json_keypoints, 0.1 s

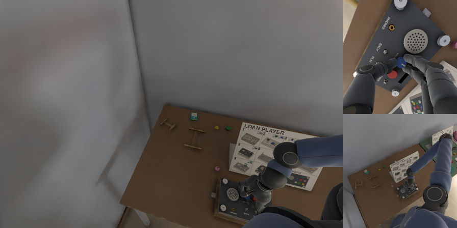R 279 -432 73, 2 0 -100, 100 4 2, 13, tips 0 -18 176, 15 19 177, -15 18 177. Base. Camera 130 -27 924, 66 -15 -74, -23 -97 0
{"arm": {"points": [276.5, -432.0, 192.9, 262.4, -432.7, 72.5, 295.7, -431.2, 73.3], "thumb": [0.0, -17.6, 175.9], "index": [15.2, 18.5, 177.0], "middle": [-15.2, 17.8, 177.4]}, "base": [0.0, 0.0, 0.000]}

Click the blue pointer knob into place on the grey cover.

{"arm": {"points": [276.9, -432.1, 189.2, 269.1, -432.4, 69.0, 289.1, -431.5, 69.4], "thumb": [0.0, -12.5, 174.3], "index": [15.2, 14.9, 176.0], "middle": [-15.2, 13.8, 176.2]}}
